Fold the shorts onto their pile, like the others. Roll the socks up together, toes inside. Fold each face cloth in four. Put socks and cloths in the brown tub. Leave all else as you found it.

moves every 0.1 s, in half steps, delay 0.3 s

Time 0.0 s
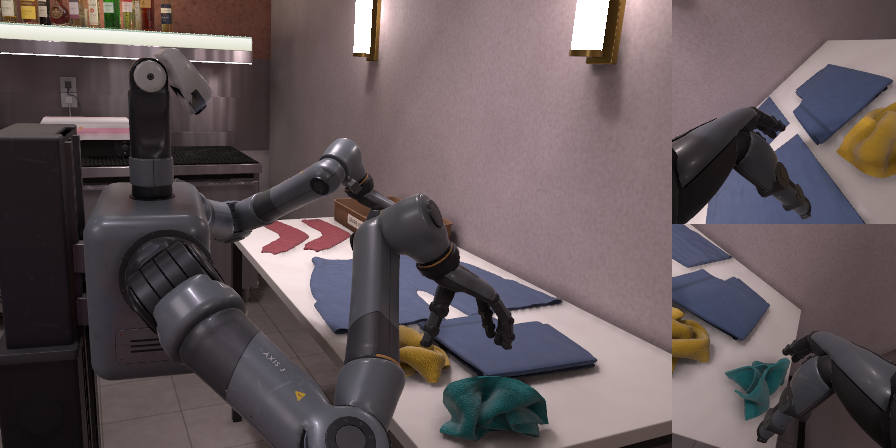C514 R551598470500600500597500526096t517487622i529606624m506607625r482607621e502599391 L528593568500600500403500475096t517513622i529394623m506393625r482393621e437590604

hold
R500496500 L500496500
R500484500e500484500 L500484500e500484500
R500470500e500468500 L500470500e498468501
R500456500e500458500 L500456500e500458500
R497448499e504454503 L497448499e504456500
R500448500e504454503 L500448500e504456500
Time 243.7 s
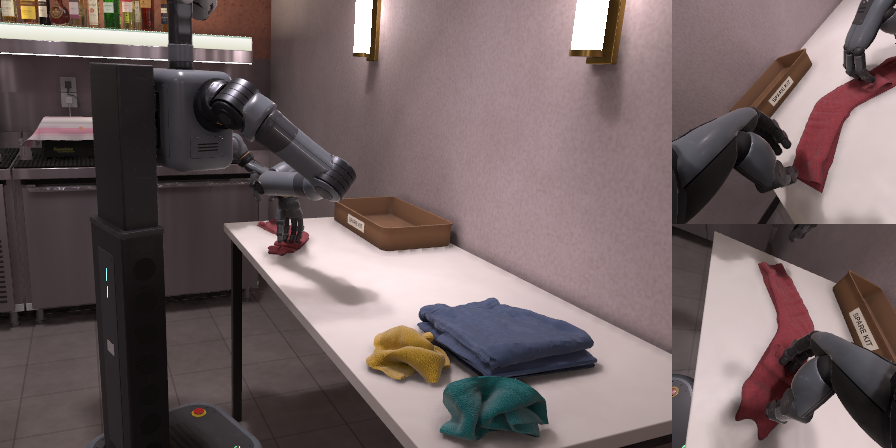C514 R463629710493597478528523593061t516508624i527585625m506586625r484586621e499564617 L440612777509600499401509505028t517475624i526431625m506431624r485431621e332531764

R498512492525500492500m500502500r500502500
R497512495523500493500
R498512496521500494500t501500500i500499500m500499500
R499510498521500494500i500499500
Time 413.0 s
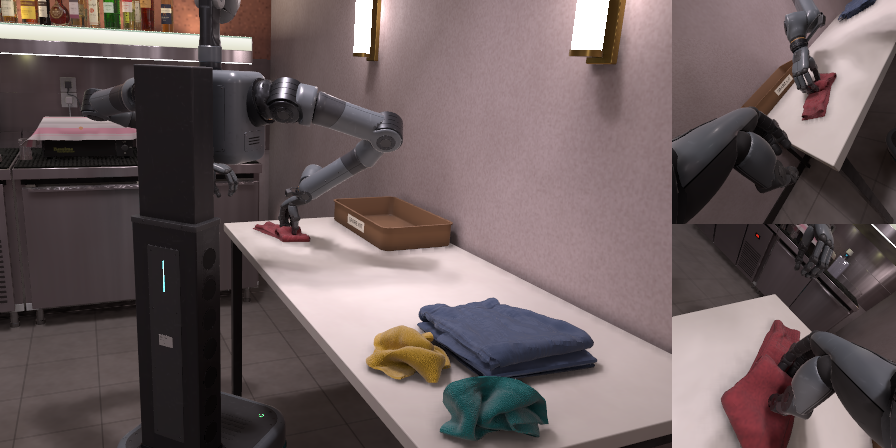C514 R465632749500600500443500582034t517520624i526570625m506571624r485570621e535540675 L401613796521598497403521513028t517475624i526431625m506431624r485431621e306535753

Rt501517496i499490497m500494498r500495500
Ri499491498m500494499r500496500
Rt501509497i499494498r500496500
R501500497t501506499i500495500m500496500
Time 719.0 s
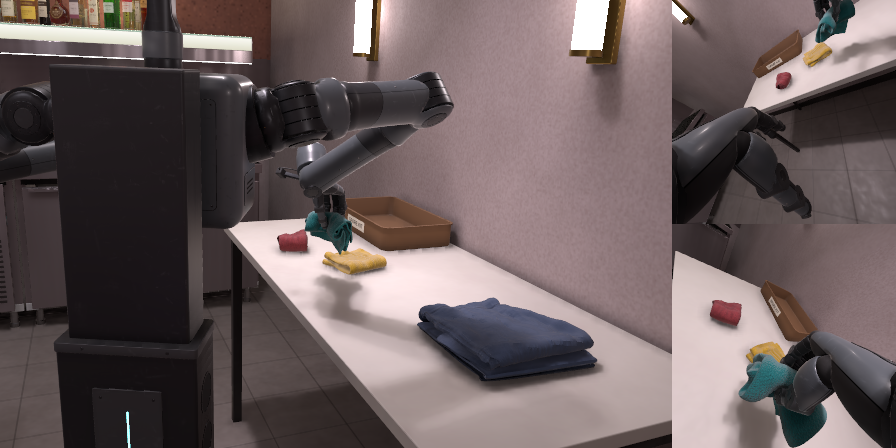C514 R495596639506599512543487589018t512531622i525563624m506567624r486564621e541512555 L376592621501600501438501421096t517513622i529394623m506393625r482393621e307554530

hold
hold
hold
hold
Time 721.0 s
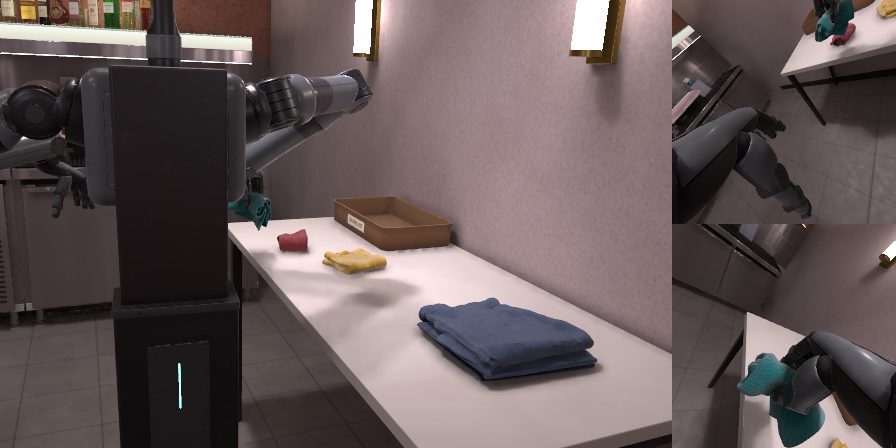C514 R436596693503599514514486598018t516531623i525564625m506567624r486562621e508512629 L332593634501600500469500405096t517513622i529394623m506393625r482393621e297554525

R493508513 B550501500
B557500499
B562500498
B564500499
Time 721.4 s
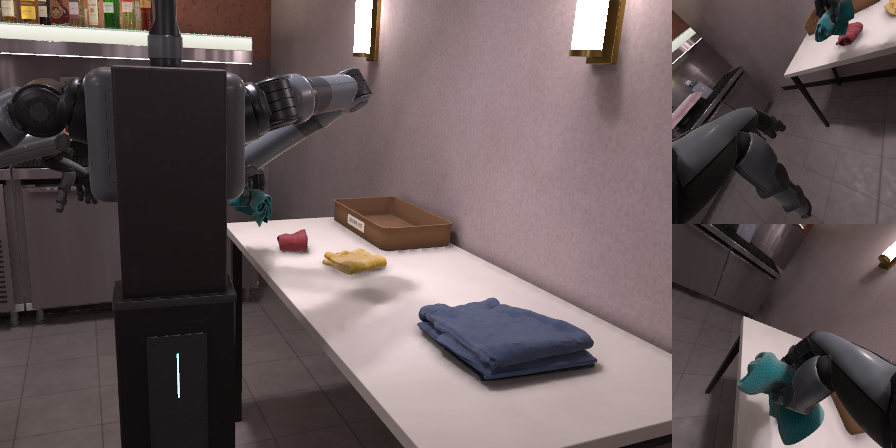C514 R434595703502599514514485598018t516531623i525564625m506567624r486562621e505511640 L329592645500600500469500405096t517513622i529394623m506393625r482393621e294554537

B565500500
B564500500
B561500500
B555500501
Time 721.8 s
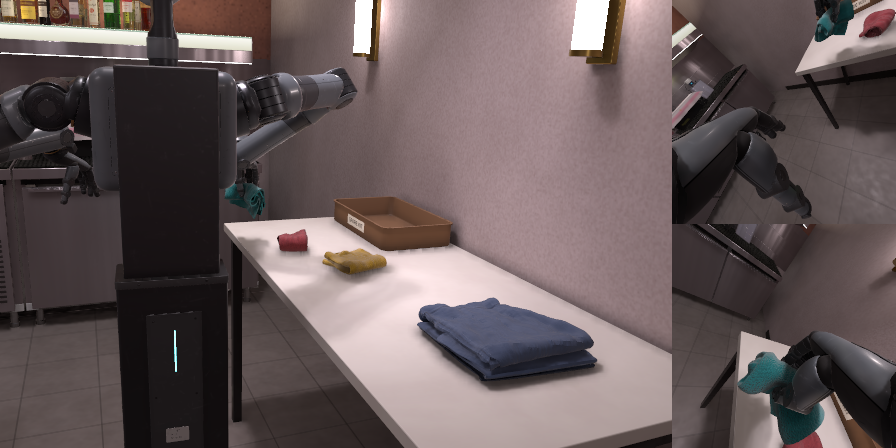C514 R427595728502599514514486598018t516531623i525564625m506567624r486562621e498511665 L322592670500600500469500405096t517513622i529394623m506393625r482393621e286554562

B547500500
B538500500
B528500500
B516500500
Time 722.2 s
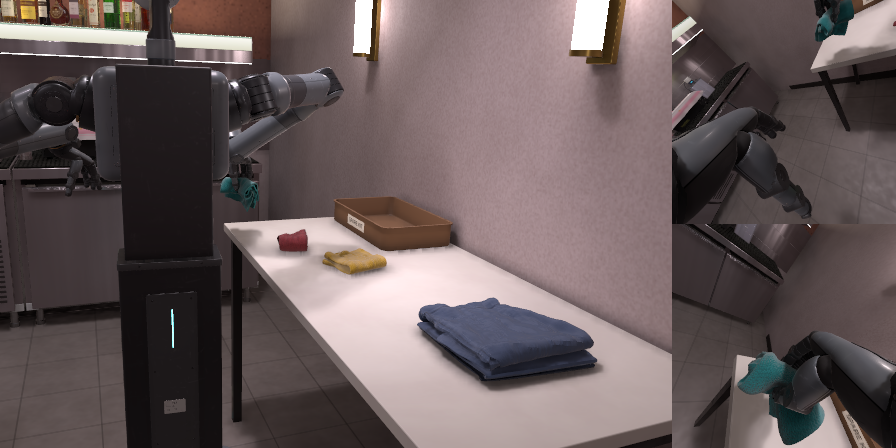C514 R419596752502599514514486598018t516531623i525564625m506567624r486562621e490511690 L314593694500600500469500405096t517513622i529394623m506393625r482393621e279554588

B506500499
B504500494
B509500486
B516500474
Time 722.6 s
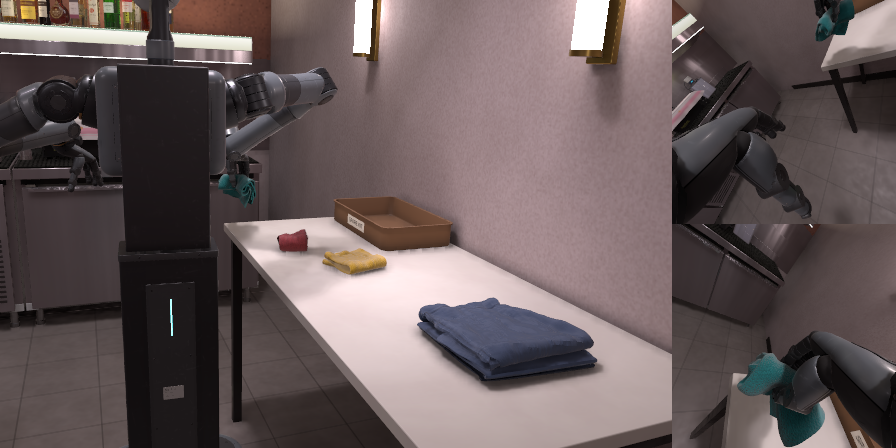C514 R415596767502599514514486598018t516531623i525564625m506567624r486562621e486511703 L310593709500600499469500405096t517513622i529394623m506393625r482393621e275554600

R500506509 B522500463
R502506508 L501504511 B528499453
B534499444
R506500499 L504498500 B538498436
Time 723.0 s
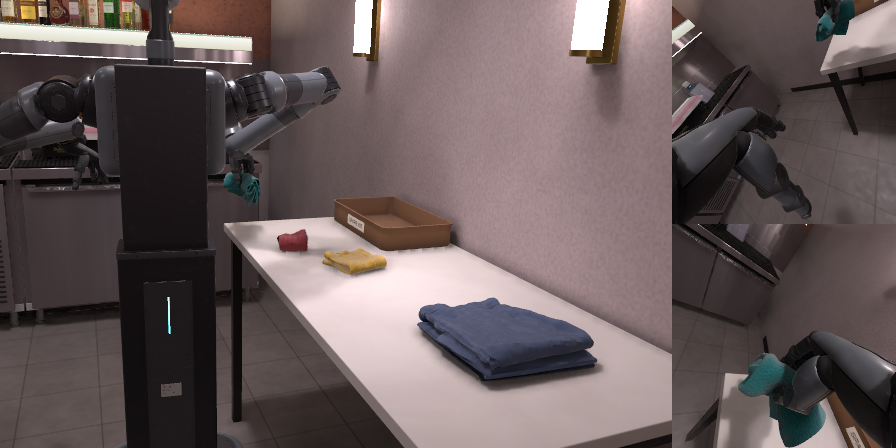C514 R420595768503599515518485597018t515531623i525564625m506567624r486562621e489511703 L313592714500600500465501406096t517513622i529394623m506393625r482393621e274554609

B541497430
B544497424
Rt505519494 B547496422
B549496420
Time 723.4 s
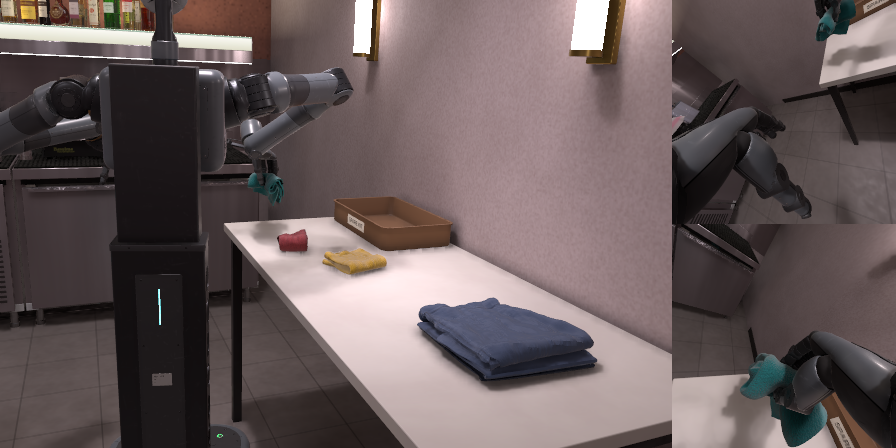C514 R442595777505599514532486593018t514531623i525564624m506567624r486563621e500511701 L328592741500600500451500413096t517513622i529394623m506393625r482393621e272554642

R502500499 L503500501 B549496418
R501498497500502500500 B549496419
R501498497 B549496420
B547496424
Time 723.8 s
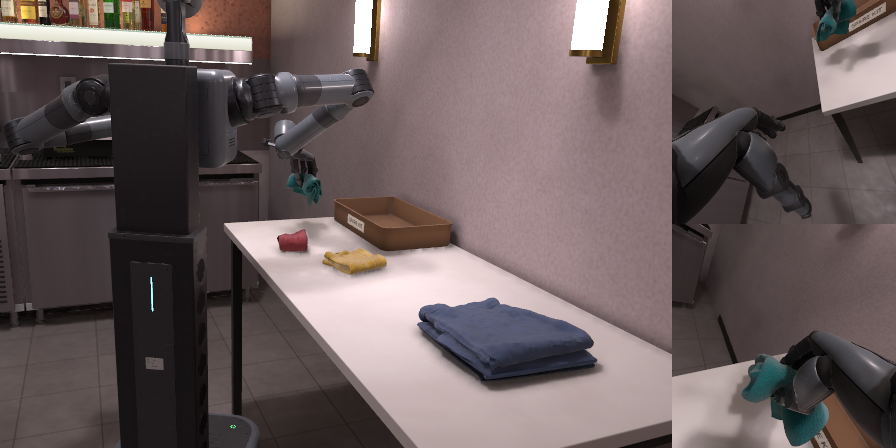C514 R477596783508599512553486583018t512531623i525563624m506567624r486563621e515511695 L357592773500600500432500426096t517513622i529394623m506393625r482393621e280554690

Ri499489497 B544496429
B541497435
B538497442
Rm500494499 B534497448
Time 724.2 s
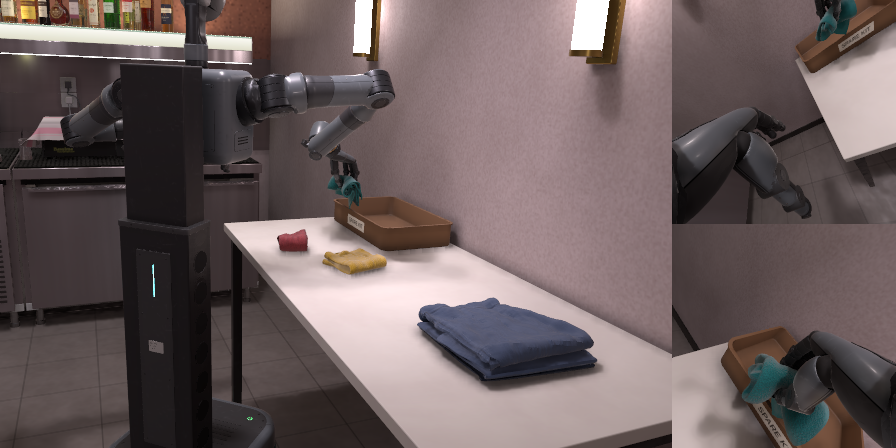C514 R513596779511599509572486568018t512531623i525563624m506567624r486563621e529511685 L395592799500600500417500445096t517513622i529394623m506393625r482393621e300554737

B528498455
L497500499 B522498467
R497498499t507520494m500494498 B517499476
R496496500i499489497 B511499484
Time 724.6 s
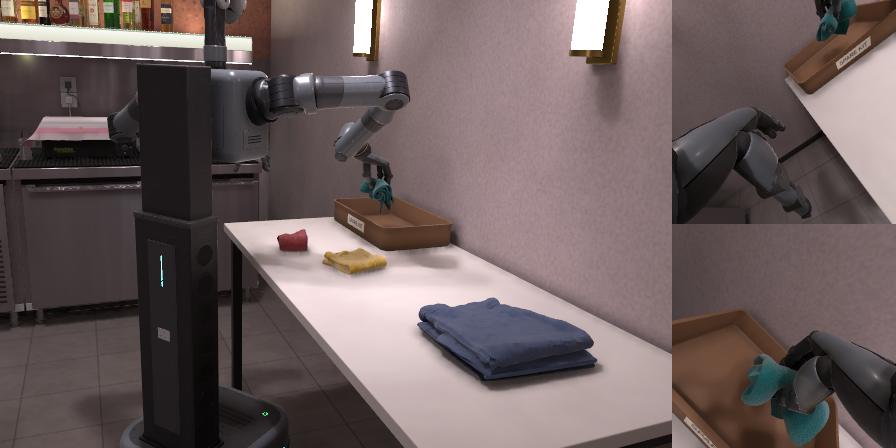C514 R541596771512599507584486553017t511531623i525562624m506567624r486563621e538511675 L428592813500600500408500462096t517513622i529394623m506393625r482393621e323554770

R494496501 L495498498 B504499492
L495498498
Rt508521494m500494498
R499498498
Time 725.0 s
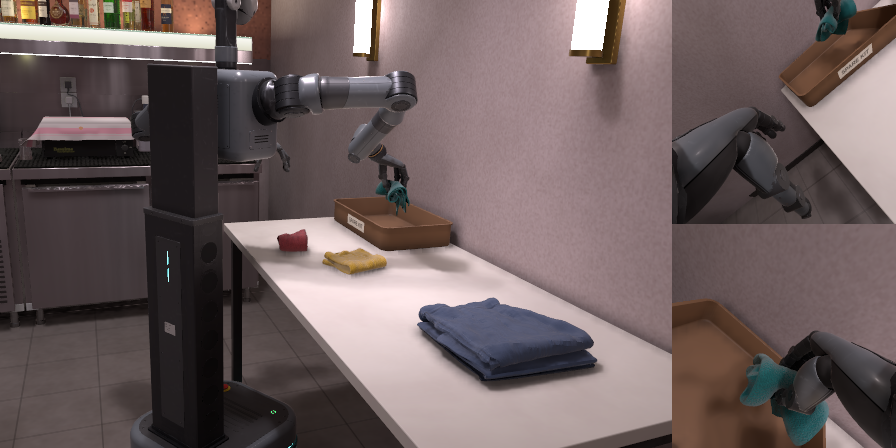C514 R552596766513599506588486546017t511530623i525562624m506566624r486563621e542512671 L443592817500600500405500469096t517513622i529394623m506393625r482393621e335554782

hold
Ri499489496
hold
hold
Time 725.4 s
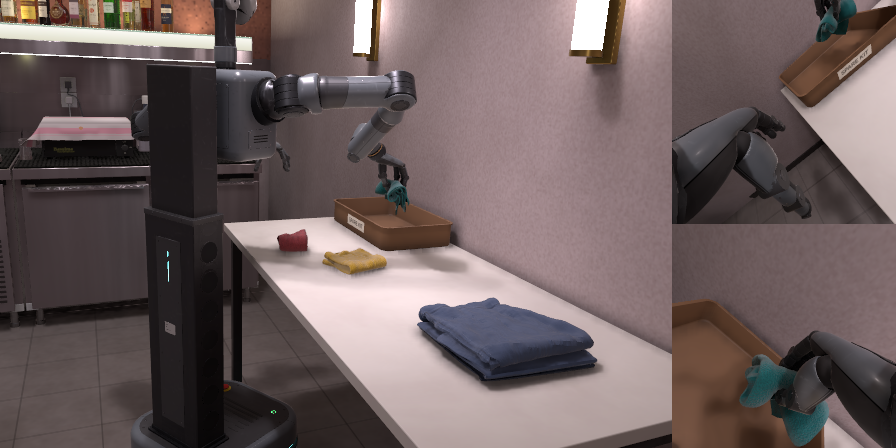C514 R551595766513599506588486546017t510530623i525561625m506566624r486563621e542512671 L443592817500600500405500469096t517513622i529394623m506393625r482393621e335554782

hold
hold
B500500500
hold
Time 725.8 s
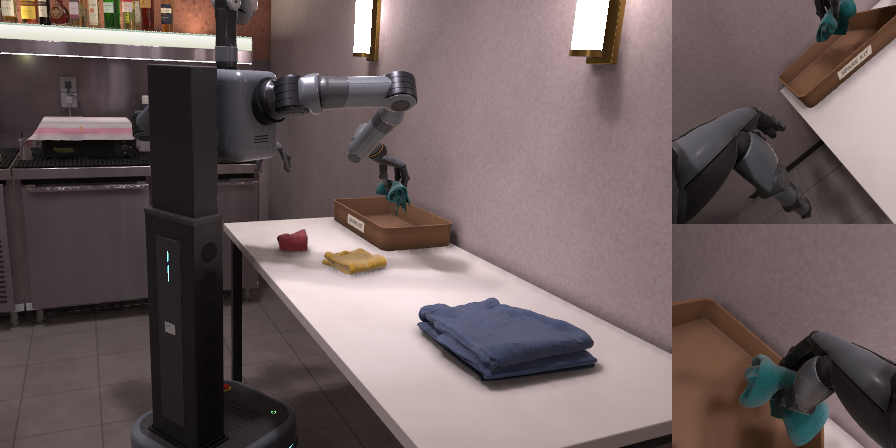C514 R552596766513599506588486546017t510530623i525561625m506566624r486563621e542512671 L444592817500600500405500470096t517513622i529394623m506393625r482393621e335554783

hold
hold
hold
hold
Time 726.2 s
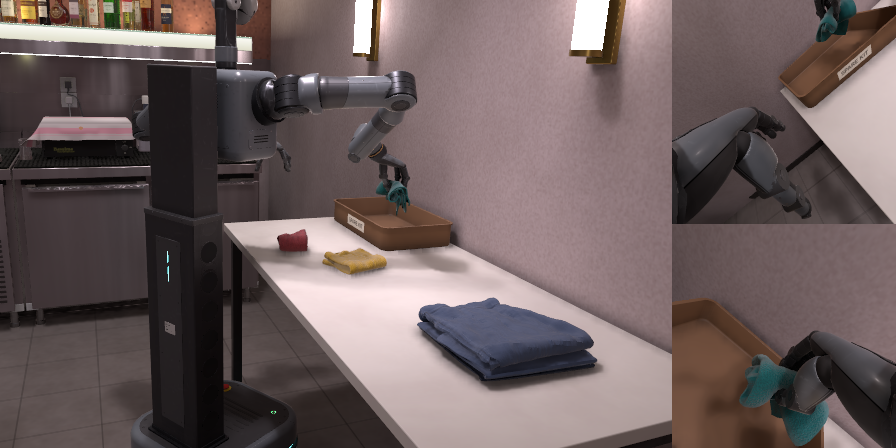C514 R552595766513599506588486546017t510530623i525561625m506566624r486563621e542512671 L444592817500600500405500470096t517513622i529394623m506393625r482393621e335554783

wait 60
R516514523504504494500
R533530548506504486500
R537536555508506485500
R532536551508506485500
R525536541509506482500e491536549
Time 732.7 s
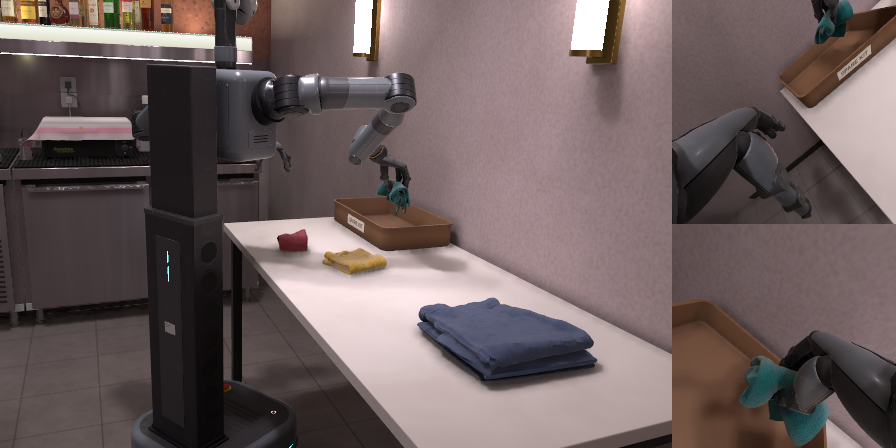C514 R554597769516598508588482544017t510530623i525561625m506566624r486563622e542513673 L443592817500600500405500470096t517513622i529394623m506393625r482393621e335554783

R521534532509506482500
R517536525507504487500
R514538520506504490500
R513538516504504491500
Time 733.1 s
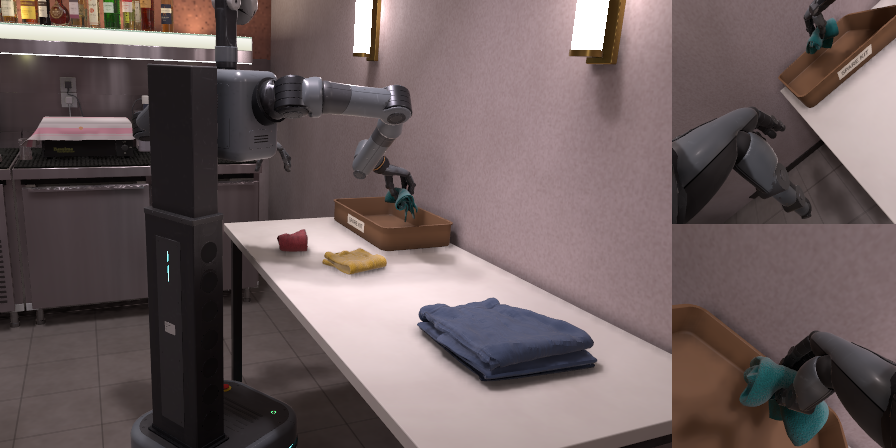C514 R561605780528595512587470540017t511531623i525561625m506566625r486563622e541521684 L444592817500600500405500470096t517513622i529394623m506393625r482393621e335554783

R510540515503504492500
R506538513503502492500
R504534507505502493500e488526520
R501528502504502496500
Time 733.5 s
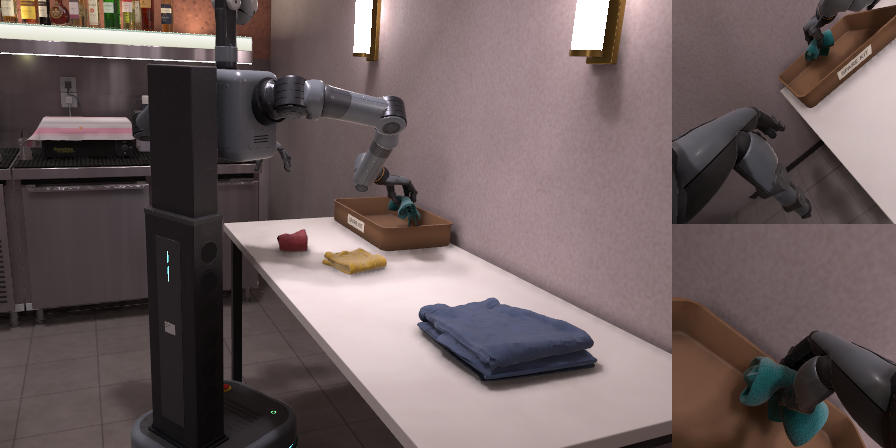C514 R564613783534593514585463537017t511531623i525561625m506566625r486563622e538529691 L444592817500600500405500470096t517513622i529394623m506393625r482393621e335554783

R497522499503502496500
R489518496
R483516493
R478516491
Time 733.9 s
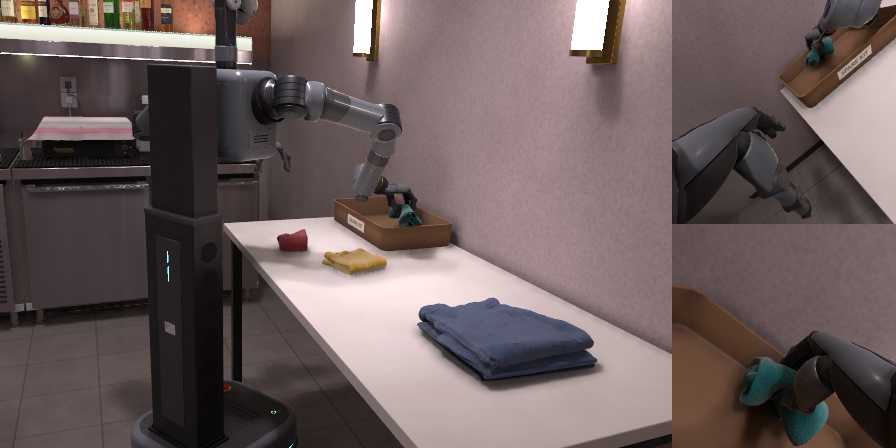C514 R565621785538591516584459535017t511531623i525561625m506566625r486563622e536535695 L444592817500600500405500470096t517513622i529394623m506393625r482393621e335554783

R475514490
R475512490
R475510490
R477508489499500503500
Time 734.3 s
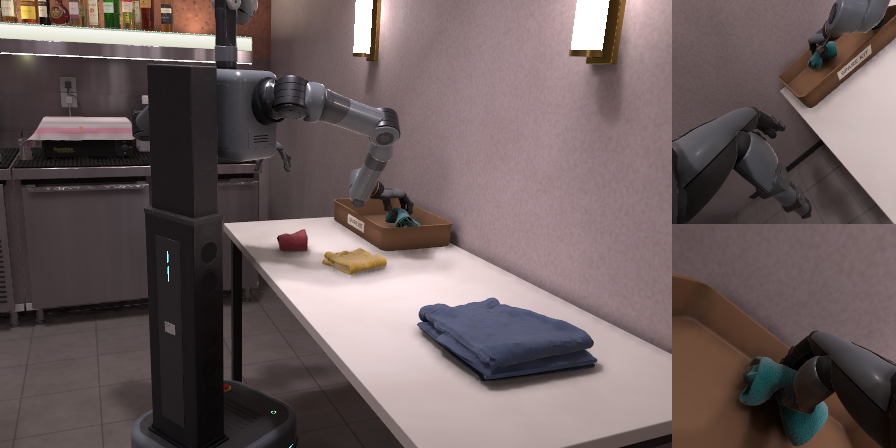C514 R562625784539591516584458534017t511531623i525561625m506566625r486563622e535538695 L444592817500600500405500470096t517513622i529394623m506393625r482393621e335554783

R478508491496500506500e502494499
R479508490496502509500
R478508491496502511500
R479506490496500511500
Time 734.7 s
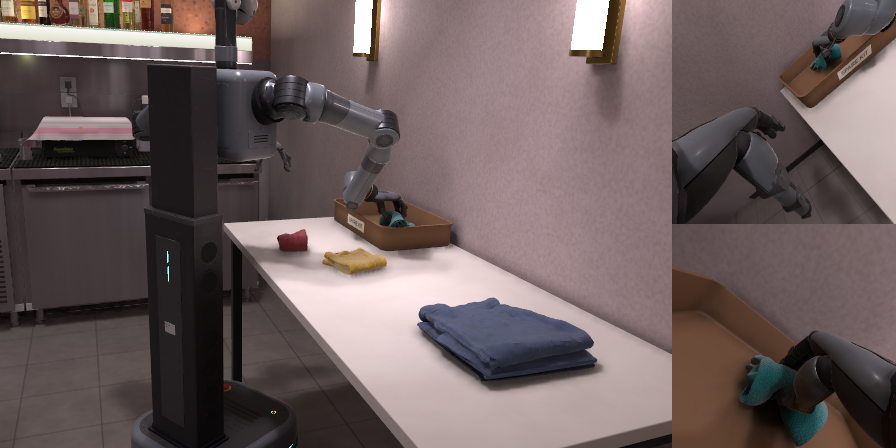C514 R556627782537592515585460535017t511531623i525561625m506566625r486563622e534540695 L444592817500600500405500470096t517513622i529394623m506393625r482393621e335554783

R478506491496500511500
R478504491495502512500
R478504491495502512500
R486502494m500494498
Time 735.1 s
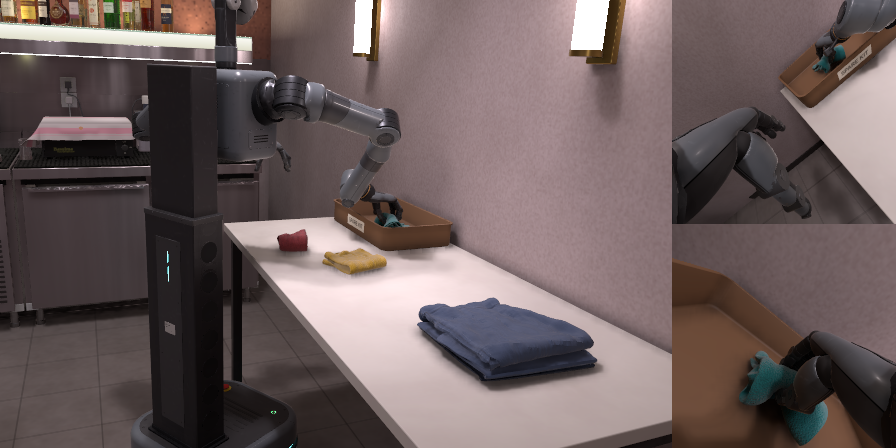C514 R552628780531594513587466536017t511530623i525561625m506566625r486563622e535539694 L444592817500600500405500470096t517513622i529394623m506393625r482393621e335554783

R496502496499500503500
R500500500
hold
hold
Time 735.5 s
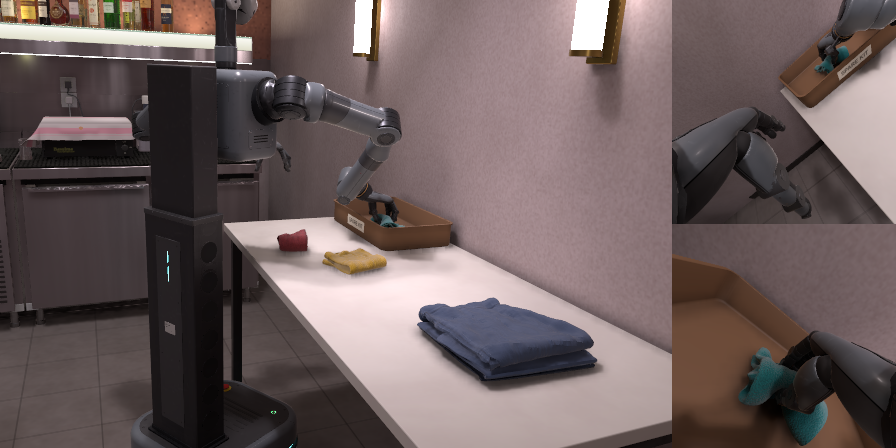C514 R548629778524596510589474536017t511530623i525561624m506565624r486563621e536538693 L443592817500600500405500470096t517513622i529394623m506393625r482393621e335554783

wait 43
R500500500499502503500
R499502498497502508500
R497502499496500511500
R497504499496500513500
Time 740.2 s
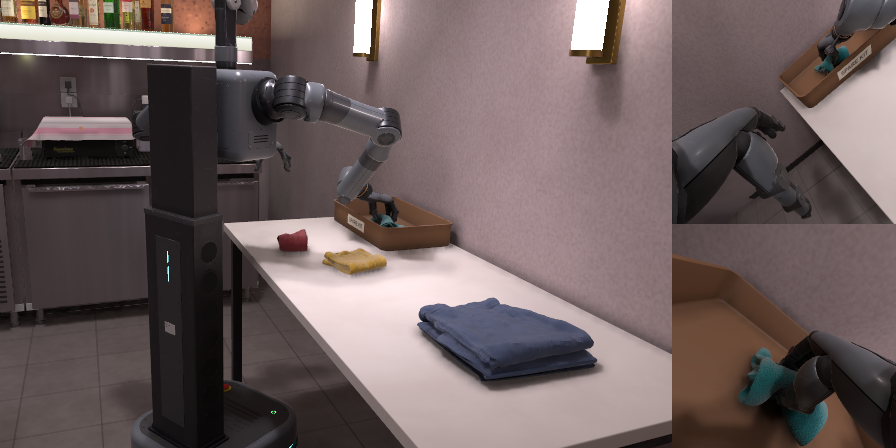C514 R548629778524597510589474537017t511530623i525561624m506565624r486563621e536538693 L444592817500600500405500470096t517513622i529394623m506393625r482393621e335554783

R496504497496502513500e503488501
R496502497496502513500
R497502499494500514500
R497504499494500514500t507522493
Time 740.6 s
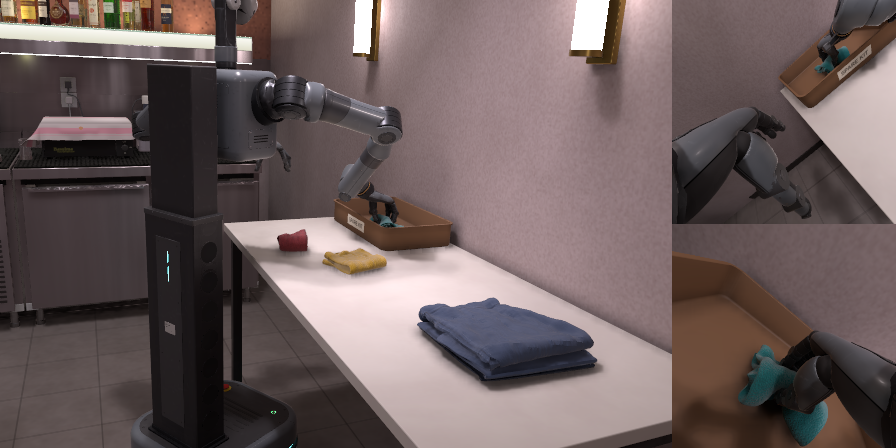C514 R547630778516598507591482537017t511529623i525560624m506565624r486562621e536537692 L444592817500600500405500470096t517513622i529394623m506393625r482393621e335554783

R496504497495500512500
R497504499497500508500
hold
hold
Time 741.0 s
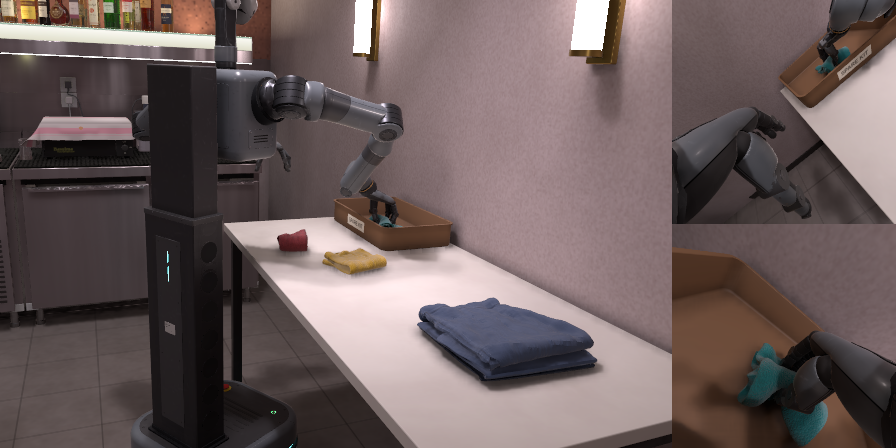C514 R546630778508600503592492537017t512529624i525560624m506565624r486562621e537535692 L443592817500600500405500470096t517513622i529394623m506393625r482393621e335554783

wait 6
R497506499
hold
hold
R500506500
hold
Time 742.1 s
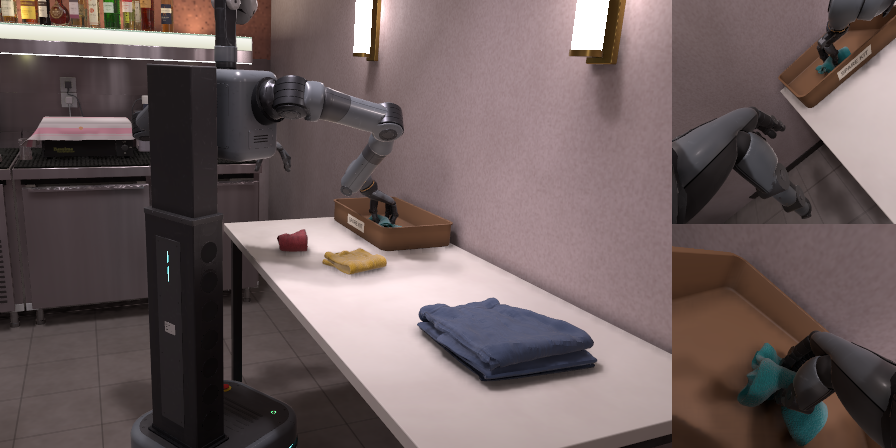C514 R546630778505600502592495538017t512529624i525560624m506564624r486562621e537534692 L444592817500600500405500470096t517513622i529394623m506393625r482393621e335554783

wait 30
R499506498500502500500
R497508499501502497500
R497506499502500495500
R499506498502500495500
hold
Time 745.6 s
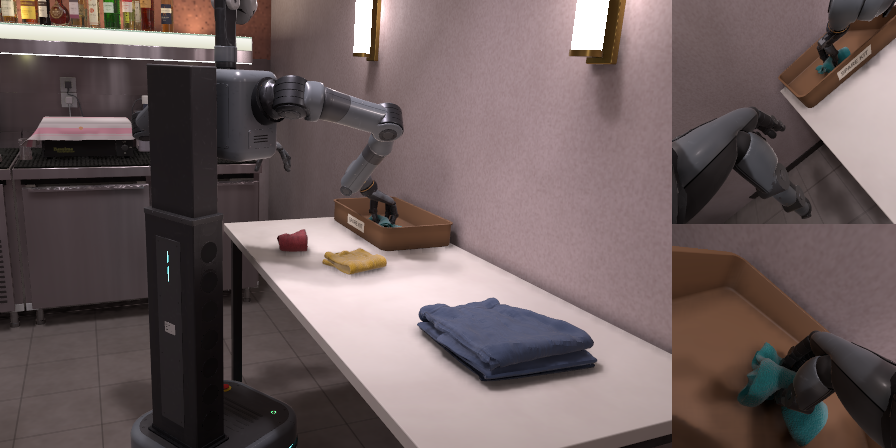C514 R546630778505600503593494537017t512529624i525560624m506564623r486562621e537535692 L443592817500600500405500470096t517513622i529394623m506393625r482393621e335554783

hold
R500506500500500500500
hold
hold
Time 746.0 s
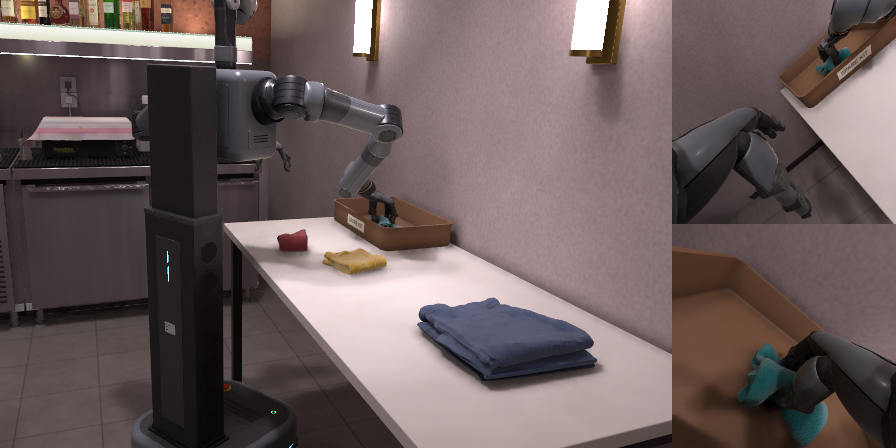C514 R545631778509600504592490537017t512529624i525560624m506564624r486562621e536536692 L443592817500600500405500470096t517513622i529394623m506393625r482393621e335554783

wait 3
Rm500495499
Rt507519494i499492497
Rt506511498i500498499m500497500r500501500
Rt505501500i500505501m500501501r500504500
Rt505499500i501506501m500502501r500505500
Rt505500500i500505501
R502508499t505502499i500503500m500501500r500503500
R502506499i500502500
Ri500502500m500501500r500502500
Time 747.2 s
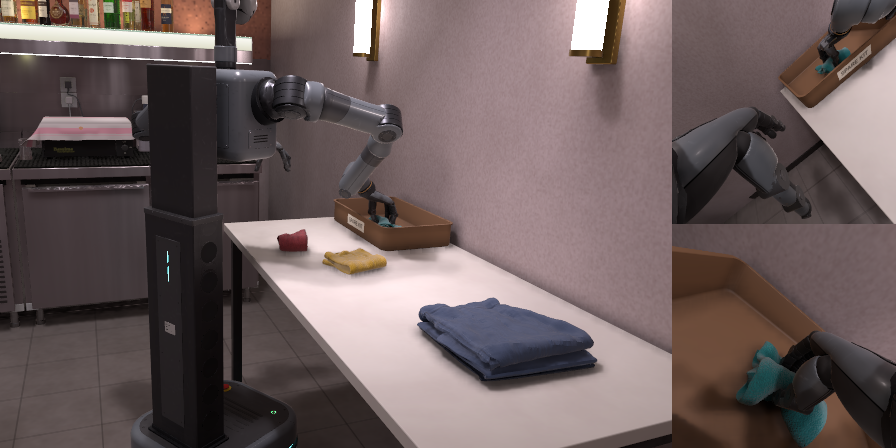C514 R545631778509599504592490538023t514526624i525564625m506565624r486565621e536536692 L443592817500600500405500470096t517513622i529394623m506393625r482393621e335554783

Rt503501499i500504500m500503500r500504500
R502506499
Rt502499499i501506500m500506501r499506500
Rt501499500r500505501
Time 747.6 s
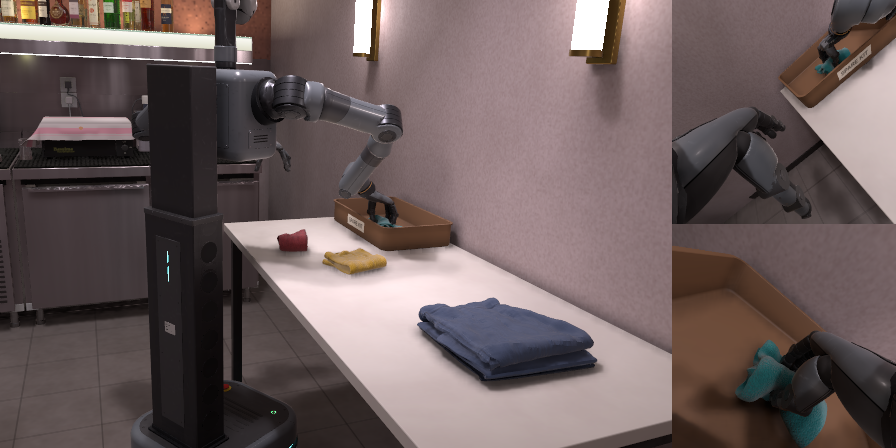C514 R545631777509599504592490538026t517525624i525567625m506567624r486567621e536536692 L443592817500600500405500470096t517513622i529394623m506393625r482393621e335554783

R503506501t500496500i501508500m500508501r499507501
hold
Rt499493500i501508500m500508500r499507500
Rt499495500r500504500
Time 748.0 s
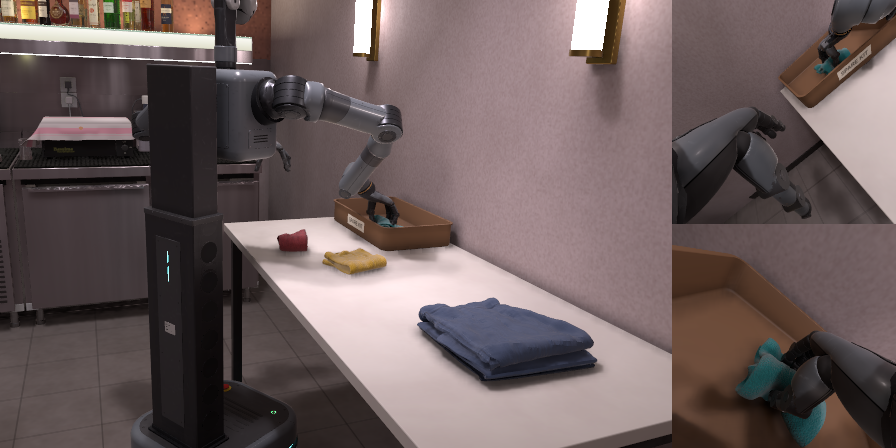C514 R545631777509599504592490538033t519523623i526572624m506572624r485573621e536536692 L443592817500600500405500470096t517513622i529394623m506393625r482393621e335554783

R502506499t498494500i501507500m500508500r499507499
Rt499497500r500504499
Rt499496500i501506500m500507500r499506499
hold
